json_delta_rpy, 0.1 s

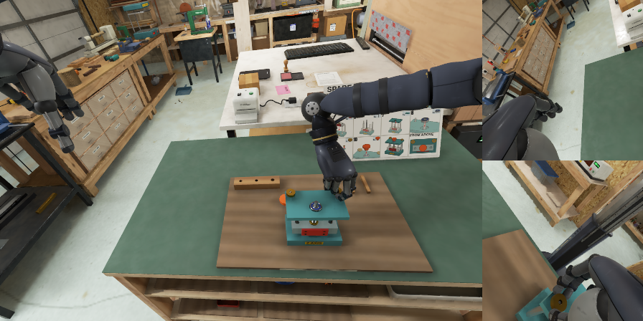R 465 -256 171, 1 0 -100, -99 14 -1, 19, tips 15 30 124, 24 63 126, 6 64 125, -10 40 65, -21 39 59. L 583 222 497, 0 0 -100, -100 0 0, 96, tips 15 12 123, 21 -106 124, 4 -106 125, -13 -107 122, -28 -104 102. Base. Camera 188 97 646, 72 -26 -64, -44 -89 -13

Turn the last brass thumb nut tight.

{"right": {"position": {"x": 0.0, "y": 0.2, "z": -0.5}, "rotation": {"roll": 0.0, "pitch": 0.0, "yaw": -8.2}, "grip": 0.03, "thumb": {"thumb_x": 0.0, "thumb_y": 1.0, "thumb_z": -0.4}, "middle": {"middle_x": 0.0, "middle_y": -0.9, "middle_z": -0.3}}}
